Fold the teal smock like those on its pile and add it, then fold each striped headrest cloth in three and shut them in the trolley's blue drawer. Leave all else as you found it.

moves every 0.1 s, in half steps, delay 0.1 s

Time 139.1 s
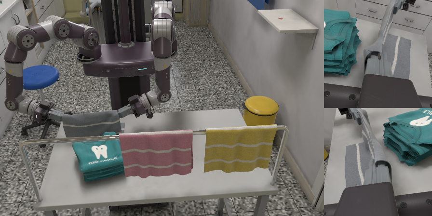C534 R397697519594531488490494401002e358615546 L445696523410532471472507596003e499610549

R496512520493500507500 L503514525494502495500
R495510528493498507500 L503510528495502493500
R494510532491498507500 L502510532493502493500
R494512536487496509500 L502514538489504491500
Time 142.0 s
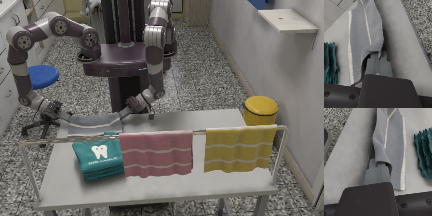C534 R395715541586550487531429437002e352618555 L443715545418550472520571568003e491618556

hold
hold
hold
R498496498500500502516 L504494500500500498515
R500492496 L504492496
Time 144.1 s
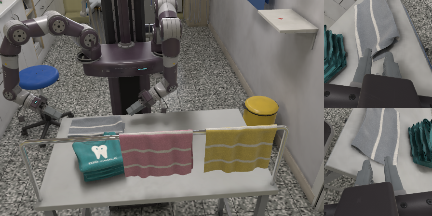C534 R379708540585551487532430437024e348613561 L458707547418550472520571568024e507610557

hold
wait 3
L502498500
hold
hold
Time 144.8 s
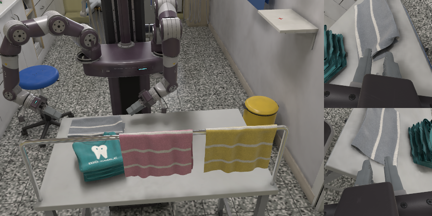C534 R379708540585551487532430437024e348613561 L458707547418550472520571568024e507610557

hold
R501474488507510493503 L504478486505490507503
R501448472516520486504 L507456471513480513504
R501428458518524484500 L511438459516476518500
R501420452518524484500 L513432453518476520500
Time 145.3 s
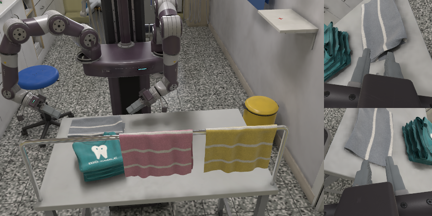C534 R379701536587547483522433429028e349608561 L459701542418547467509567573028e508605558

R502422446520524484500 L514432447516478520500
R503432442518524484503 L515438441516478520503
R507446436514522481500 L515450437512478519500
R510458433512520481500 L518460434508478519500
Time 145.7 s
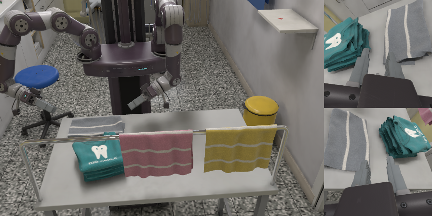C534 R380685522588539472499443418031e353601559 L463687529418539457484557581031e510596560

R514466425510520481500 L518466428506478519500
R517468419508522483500 L521466422506476519500
R520470414510522483500 L524468416506476519500
R520470408510522483503 L524470412506478519503
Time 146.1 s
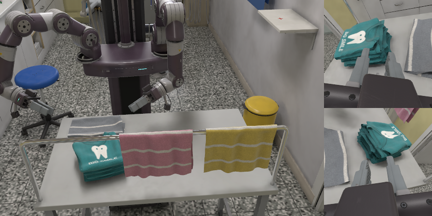C534 R383679504587531462481451415031e358602553 L467680512422530445464549579031e510596558

R523472404508522483500 L524472410506478517500
R525476404508522483500 L524474408506476517500
R525478406510522483500 L524476408506476517500
R525478406510522483500 L524478412506476519500
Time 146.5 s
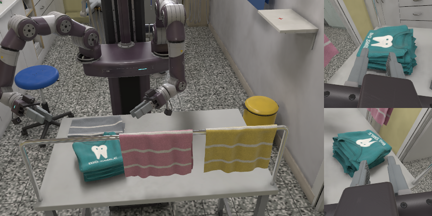C534 R388674486585524453465460416034e364605546 L471675494427524436447540575034e510597555

R524480410510524483500 L524478416506476519500
R522482416508524483503 L523480420506476517503
R519482424508522483500 L520482426506476517500
R518484430510522483500 L520484434506476517500
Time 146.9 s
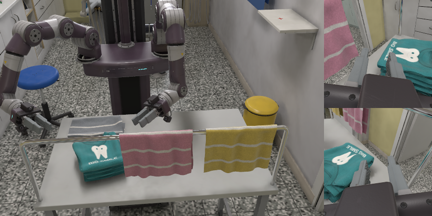C534 R393670465579517441446473420037e370608540 L476670474437517424429527565037e509600551

R515486439510522483500 L518486446506476517500
R511488453510522485500 L515488457506478517500
R505492474505514491500 L511492477503486510500
hold
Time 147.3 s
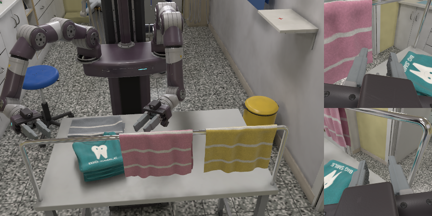C534 R396668455572514432434484427037e374609537 L479668464446513417419516556037e507602549

hold
R502498502
hold
hold
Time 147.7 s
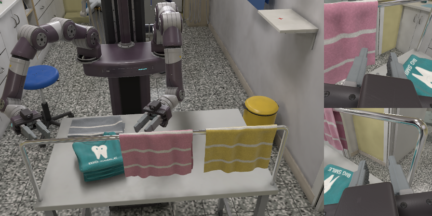C534 R396668454572513432433484427037e374609537 L479668464446513417418516555037e507602549

hold
R502498502
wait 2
B500503500
B500512499
B501525498
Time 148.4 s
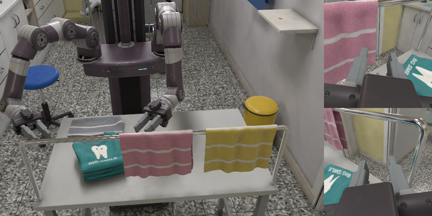C534 R396668455572513432433484427037e376609537 L480668464446514417418516555037e509602549

B502537498
B502548498
L506498501 B502557497
R502498502 B503562496
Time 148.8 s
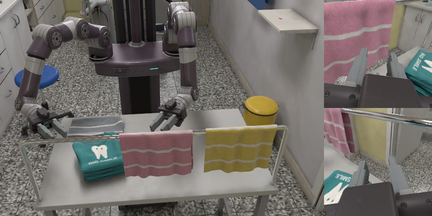C534 R419668457571513431433484428037e395609539 L503668466446513417419516556037e528602550

B503564496
B502563496
B502559497
B502553497
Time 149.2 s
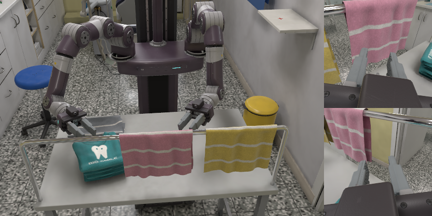C534 R443668459570513430432484428037e420609542 L527668467445513418419516557037e553602551

B502544497
B501533498
B501520499
hold
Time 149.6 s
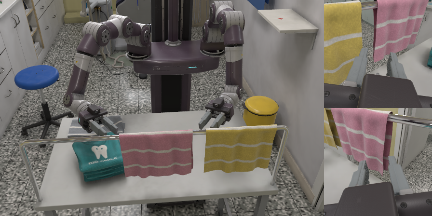C534 R455668460570514430432484429037e434609543 L539668468444513418420516557037e568602552

hold
hold
hold
hold
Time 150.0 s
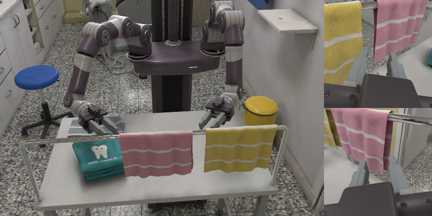C534 R453668460570513430431484429037e434609543 L537668468444513418420516557037e568602552

R506496503
hold
hold
hold
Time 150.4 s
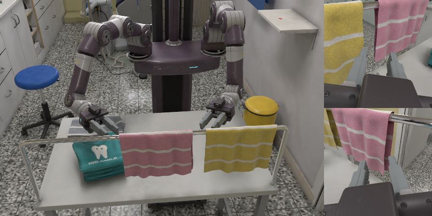C534 R454668460570513430432484429037e435609543 L538668468444513418420516557037e568602552

hold
R516506481502494500500 L484502479
R528516458502490500500 L464504455
R535522445502488500500 L451508440
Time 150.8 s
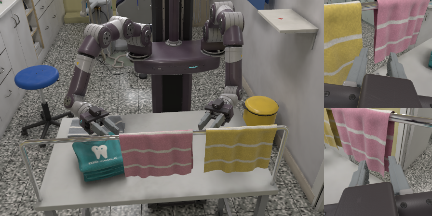C534 R458670454573514433435485425037e436614540 L533669461444513418420516558037e565605550

R539522445502488500500 L449508439
R542514453502492500500 L456506446
R541508461 L468504455
R539504471 L477502464
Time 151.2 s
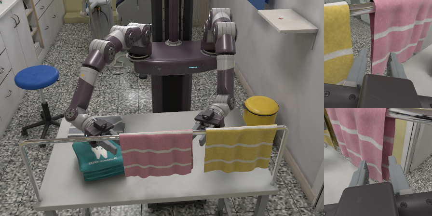C534 R465674445577515438439486422037e440626535 L524670450444513418420516558037e559613545

R534502481 L480502472
R525500490500500500500 L483500487500502500500
R518496498500498500500 L488498497502504500500
R514496503500496500500 L492498501502506500500
